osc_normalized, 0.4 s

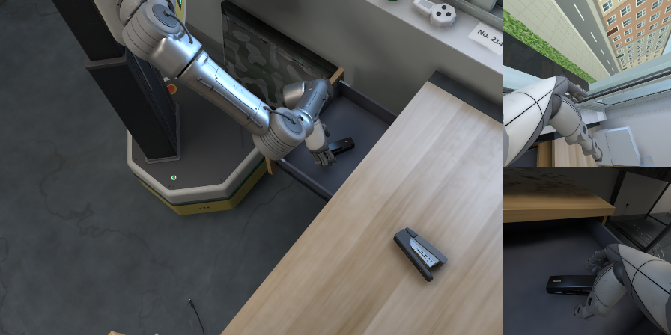R 495 -272 517, 37 9 -93, -1 -99 -11, 76, tips 11 5 133, 25 97 135, 6 96 135, -11 97 131. L 621 51 1201, 43 -90 0, -85 -40 33, 104, tips 9 10 133, 25 -112 135, 6 -113 135, -11 -113 131. Camera 360 -1054 2173, -7 41 -91, 99 -9 -11

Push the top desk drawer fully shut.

[-0.004, 0.003, 0.145, 0.000, 0.000, 0.000, -0.45, 0.000, 0.000, 0.000, 0.000, 0.000, 0.000, 0.000, 0.000, 0.000, 0.000, 0.000, 0.000, 0.000, 0.000, 0.000, 0.000, 0.000, 0.000, -1.00, 0.000, 0.000, 0.000, 0.000, 0.000, 0.000, 0.000, 0.000, 0.000, 0.000, 0.000, 0.000]
